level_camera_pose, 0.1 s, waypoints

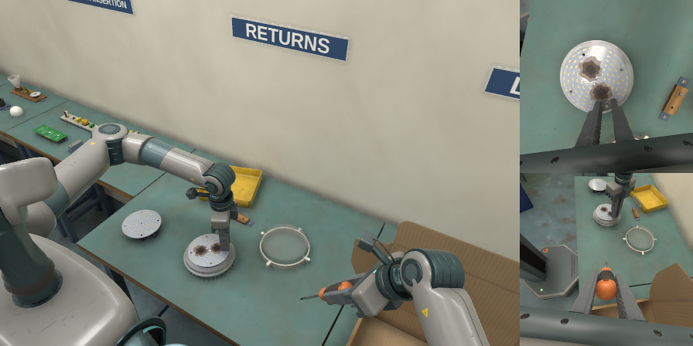R 151 696 461, -39 82 42, 74 0 68, 32. L -116 910 776, 0 100 0, 4 0 100, 19. Base. Camera 968, -1 63 78, 100 1 0
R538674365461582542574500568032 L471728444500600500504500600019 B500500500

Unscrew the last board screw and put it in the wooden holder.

R538674365461582542573499568000 L471727444500600500513500599000 B500499500
